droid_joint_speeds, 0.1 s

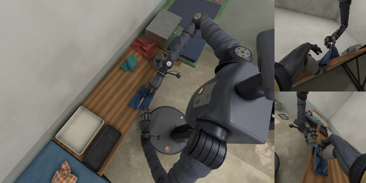R joints 82 45 -124 121 -46 2 107, 340 -13 70, 2 39 -92, 4 92 39, 0, tips 17 45 122, 25 56 126, 6 53 125, -10 43 56, -22 42 51. L joints -11 41 -48 84 11 70 10, 312 113 5, 58 -80 -17, -10 14 -98, 59, tips 15 -10 124, 24 -84 125, 6 -84 125, -10 -40 66, -21 -39 60. Torso joints 716. Base. Camera 311 347 876, 14 -35 -92, -85 -52 7

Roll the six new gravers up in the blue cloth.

[0.00, 0.00, 0.00, 0.00, 0.00, 0.00, 0.00, 1.00, 0.000, 0.000, 0.000, 0.000, 0.000, 0.000, 0.000, 0.000, 0.000, 0.000, 0.000, 0.000, 0.000, 0.000, 0.000, 0.03, -0.03, 0.00, 0.03, 0.00, -0.07, 0.00, 0.38, 0.000, 0.000, 0.000, 0.000, 0.000, 0.000, 0.000, 0.000, 0.000, 0.000, 0.000, 0.000, 0.000, 0.000, 0.000, 0.000, 0.000, 0.000, 0.00]
